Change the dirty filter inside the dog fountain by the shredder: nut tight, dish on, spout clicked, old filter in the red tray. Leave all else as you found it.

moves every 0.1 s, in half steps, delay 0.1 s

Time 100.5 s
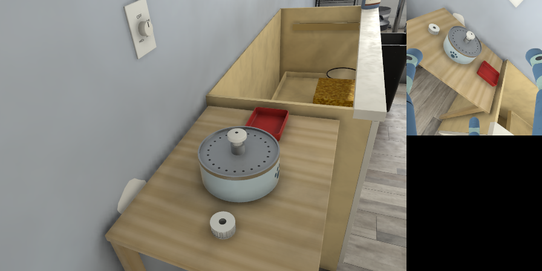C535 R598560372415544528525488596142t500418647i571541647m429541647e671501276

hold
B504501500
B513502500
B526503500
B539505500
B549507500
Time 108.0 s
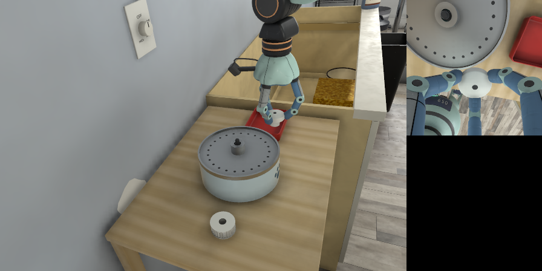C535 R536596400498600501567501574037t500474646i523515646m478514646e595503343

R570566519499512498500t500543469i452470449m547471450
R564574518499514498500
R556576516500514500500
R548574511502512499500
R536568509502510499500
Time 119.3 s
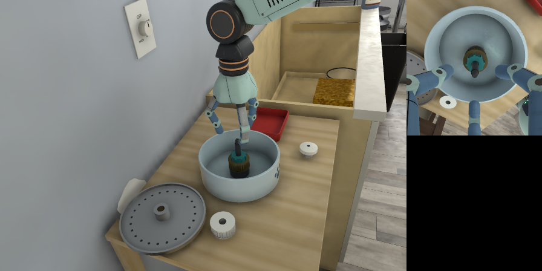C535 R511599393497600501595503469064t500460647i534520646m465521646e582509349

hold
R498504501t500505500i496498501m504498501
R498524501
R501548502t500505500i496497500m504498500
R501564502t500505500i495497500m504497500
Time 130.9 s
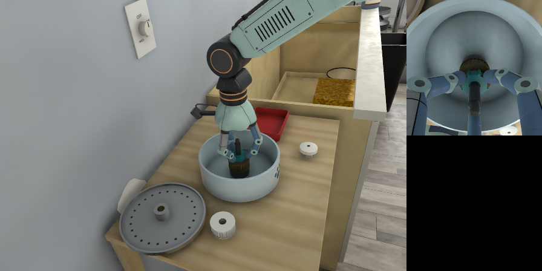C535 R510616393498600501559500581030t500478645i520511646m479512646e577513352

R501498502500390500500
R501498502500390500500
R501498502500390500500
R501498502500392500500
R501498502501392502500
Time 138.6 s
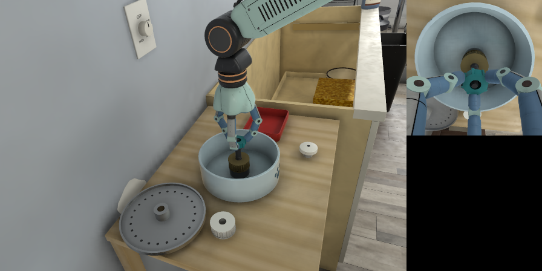C535 R511603393499600501570501429030t500478645i521512646m481512646e580510350

R520440448500516500500
R529466427500522500500
R534496417500526500500i460477468
R536524416499528498500t500533479i456476461m542478461
R535540418499532498500t500537475i453474454m545476455
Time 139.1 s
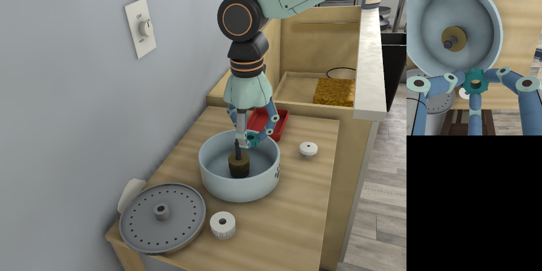C535 R517594376498600501556502417030t500478645i522512646m482512645e592504341

R531552423497534499500t500540471i451473448m547474448
R530562429498536501500
R526568438500536500500
R524572443499534498500m546474449
R522576447497534499500
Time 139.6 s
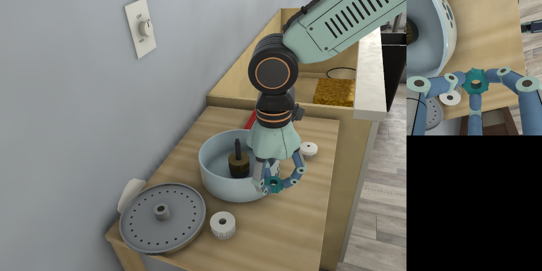C535 R525611357498600501527502404030t500478644i522512646m482512645e598501337

R518574456498534501500
R515564470500530500500
R509552480500528500500
R504536491500524500500t500537474i452474452m545475453
R501524497500518500500t500533479i455477460m542477461
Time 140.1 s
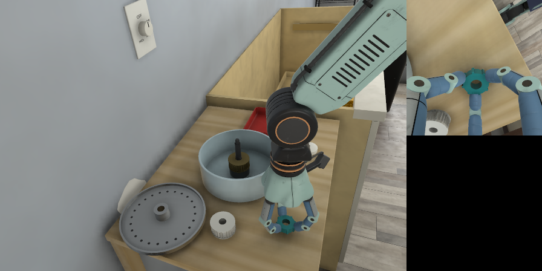C535 R529628348499600501498501400030t500478644i522512646m482512645e591503338

R500512500500512500500t501528484i459479467m538480469
hold
Rt501530482i457478464m540479466
Rt501534478i454476457m543477459
Rt500529484i460479469m538480470
Rt500510496i484492493m515492493
Rt500499500i501500500m499500500
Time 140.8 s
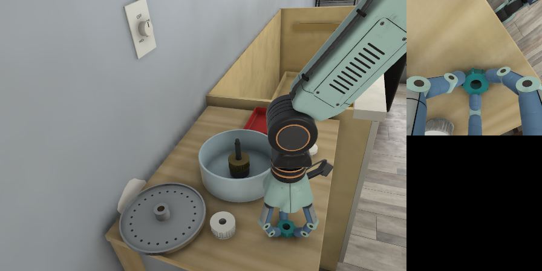C535 R529630348499600501490501400030t500478645i522512646m482512645e589504338

Rt500497500i502501500m498501500
Rt500496500i504502500m496502500
Rt500482500i514509500m483510500
Rt500473501i522514500m474514500
Rt500480501i516510500m480510501
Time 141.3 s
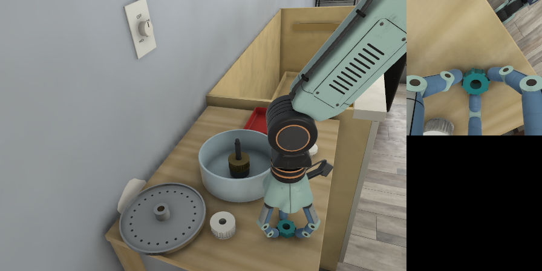C535 R529631348499600501491501400044t500470645i528515646m476515646e589504338

Ri508505500m490505501
Rm498501500
R500496500
R500482500
R498464504500500504500
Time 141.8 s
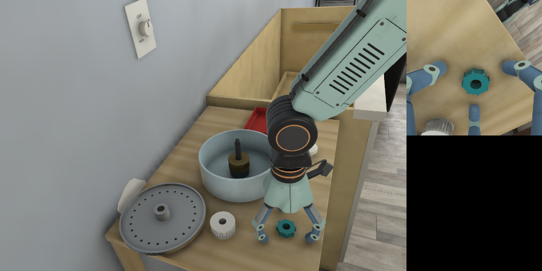C535 R529630348499600501491501400084t500450646i543525647m457525647e589504338

R493442516503504517500
R491428531509510530500
R488424542513512541500
R483426550514514547500
R478428557513518546500
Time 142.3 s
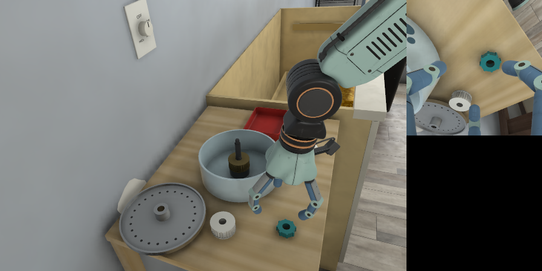C535 R527614354478597507484504401084t500450646i543525647m457525646e607499334

R477434563513520537500
R472438570508520521500
R468444575500520504500
R465458582491520489500
R461472586485518474500
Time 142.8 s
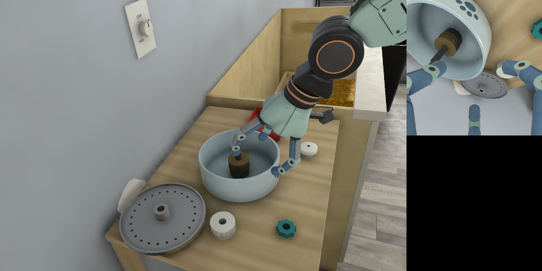C535 R519596372456588520466505406084t500450646i543525647m457525646e616498330

R461496586477518462500
R465520577474516457500
R472532554475514459500
R484532528481512467500
R494520510490506483500
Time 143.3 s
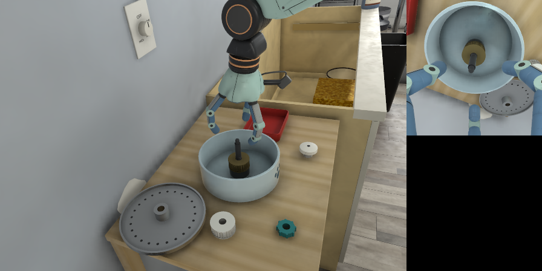C535 R511597392490599505452500412084t500450646i543525647m457525646e587506345

R499506503497502495500
hold
hold
R502520499t500505500i496498500m504497500
R504542500
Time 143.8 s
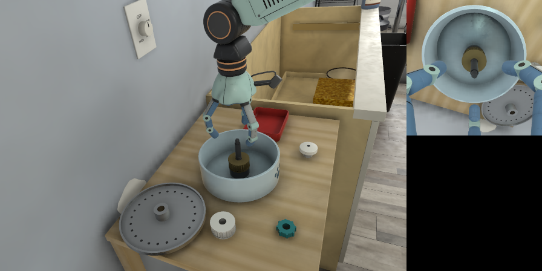C535 R511599394498600500450499414084t500450646i543525647m457525646e582509349

R503558501t500505500i496498500m504497500
R500568500t500505500i496497500m504497500
R500566500t500505500i496497500m504498500
R500554500t500505500i496497500m504498500
R502538499t500505500i496498500m504498500
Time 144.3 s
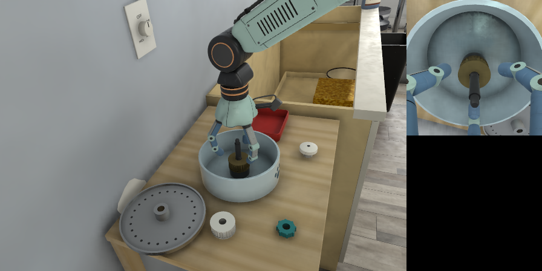C535 R511615394498600500450499414070t500458646i538522647m463521646e577512352

R500522500t500505500i495498500m504498500
R500510500t500505500i495498500m504498500
Rt500505500i495498500m504498500
Rt500505500i496497500m504498500
Rt500505500i496497500m504498500
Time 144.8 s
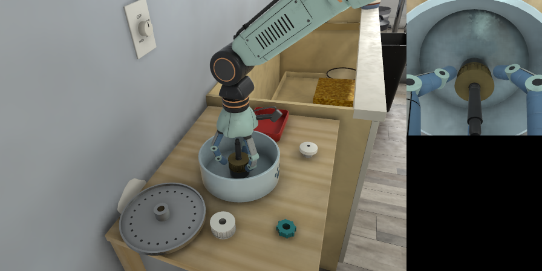C535 R511621394498600500450499414056t500465646i532519647m468519646e576514353

Rt500505500i496497500m504497500
Rt500499500i495497500m499500500
Rt500505498i493496498m507495498
R500496500t500512496i485492494m515491494
R500478500t500518494i480489491m523487491
R500454500
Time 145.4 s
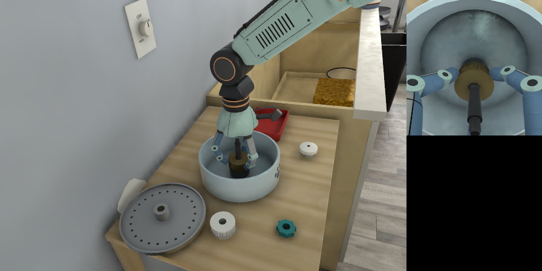C535 R511620394498600500450499414048t500469646i527516646m470517646e576514353

R500436500m521488492
R500428500
R498424501
R500426504
R512426523
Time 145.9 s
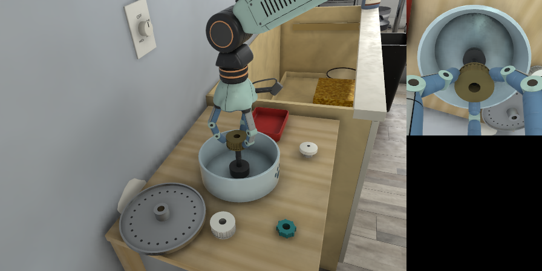C535 R511601394498600501450499414047t500470646i527516646m471517646e581510350

R526432547500498500500
R537454569
R543478584500498500500
R545500587499496498500
R546516584
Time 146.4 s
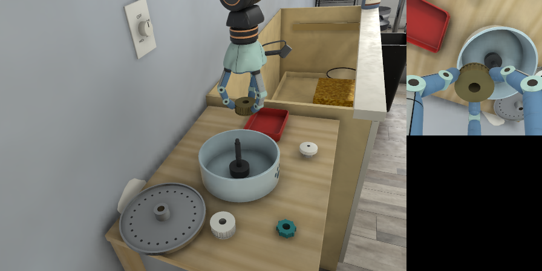C535 R520589410498600500451499413047t500470646i527516646m471517646e585509352

R546530584502498499500
R543538584503498501500
R542548578500496500500
R539558572500496500500
R535564566
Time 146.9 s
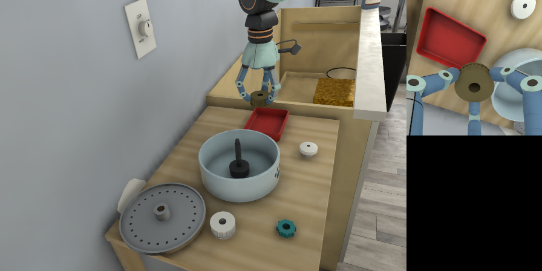C535 R532599433498600500454499411047t500470646i527516646m471517646e583514363

R530566554503498501500
R522558536
R511544519502498499500
R504522507
R501508502i482488492m520487492
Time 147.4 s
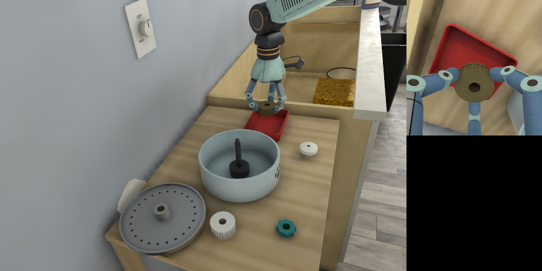C535 R538614443499600500456500410047t500470646i527516646m471517646e581521373

hold
hold
hold
R498518504500496500500
R497538507500492500500
R498552504
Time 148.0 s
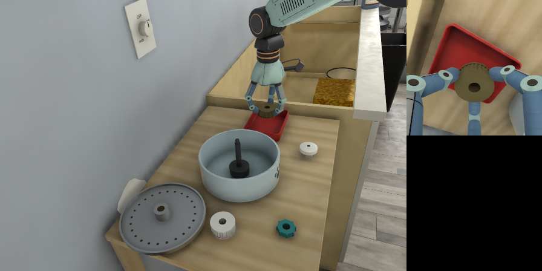C535 R538617444499600501458500409047t500469646i527515646m471517646e581521374

R500554500
R500540500
R500524500
hold
hold
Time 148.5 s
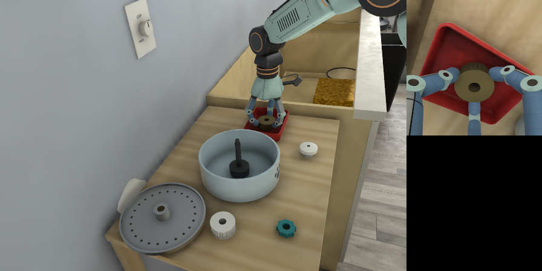C535 R538627444499600501459500409047t500469646i527515646m471517646e579525377

R500500500
Ri481489492m519486492
Rt500513495i485492494m515489494
Rt500504499i495497499m505496499
Rt500499500i501500500m499501500
Rt500497500i503501500m498502500
Rt500495500i504502500m496503500
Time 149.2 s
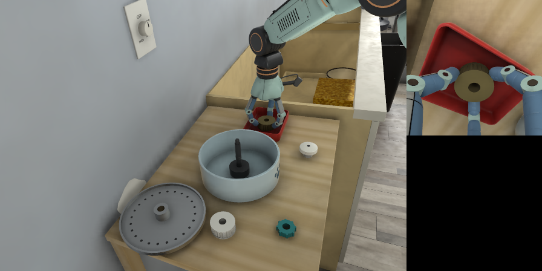C535 R538627444499600501459500409049t500468647i528516647m470517647e579525377

Rt500492500i507504500m494503500
Rt500494500i505503500m497502500
Rt500497500m499500500
R500498500
R500480500
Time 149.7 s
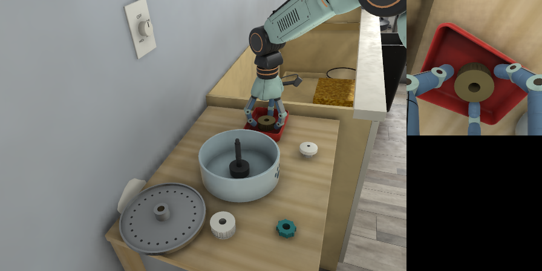C535 R538627444499600501459500409064t500460647i534519647m465520646e579525377

R500458496501498502500
R490444471508496505500
R478442443513492511500
R471446424519488517500
R468450419524488521500
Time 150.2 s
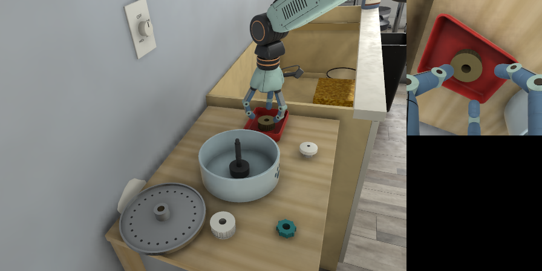C535 R535616438494600506462503408063t500460647i534519647m465520646e582517368

R467456413525486522500
R466462411525484522500
R466466411523482523500
R466470411518482522500
R463476408514482520500
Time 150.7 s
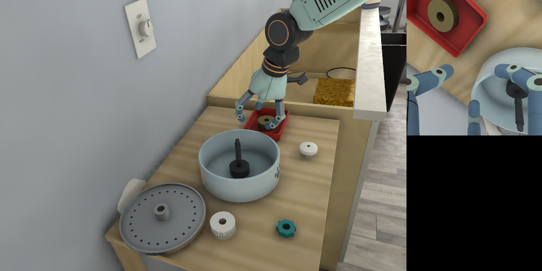C535 R525604415472592527473519406063t500460647i534519647m465520646e595503344

R462480409509480515500
R460486410504480507500
R460492410498480501500
R459498408494478494500
R460504410491480489500
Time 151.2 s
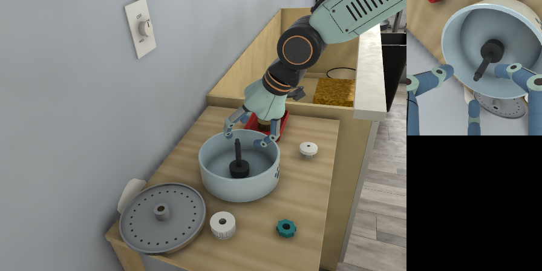C535 R514599390457586527488524404063t500460647i534519647m465520646e604500335

R458514411487480482500
R457524412486480476500
R460536417485482472500
R462548420485482467500
R466560432488484465500
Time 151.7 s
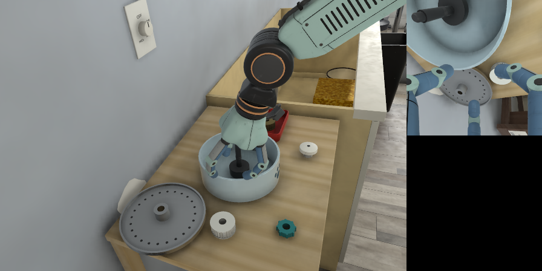C535 R503604365470595511509514401063t500460647i534519647m465520646e595502338

R471566443490486468500
R479558461492488475500
R489544478495490480500
R498524492497494488500
R500506500498498497500
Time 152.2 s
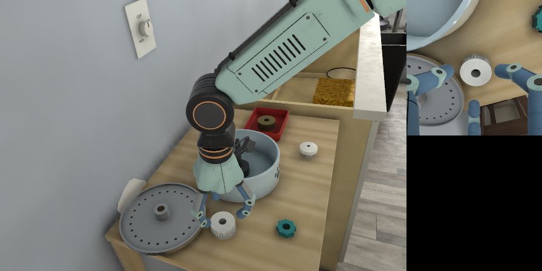C535 R497620352497600501524502403063t500460647i534519647m465520646e573512340

R501500502
hold
R500504500t500499500i501501500m499501500
R500520500
R501536502
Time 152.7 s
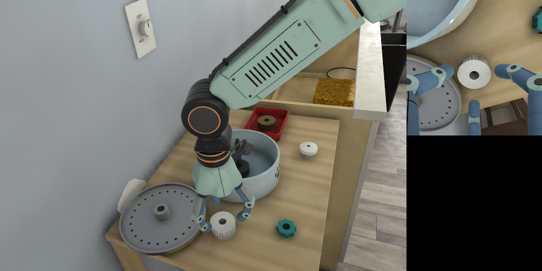C535 R497621351498600501525501403064t500460647i535520647m465520646e572512340

R501534502
R500524500
R500512500
hold
hold
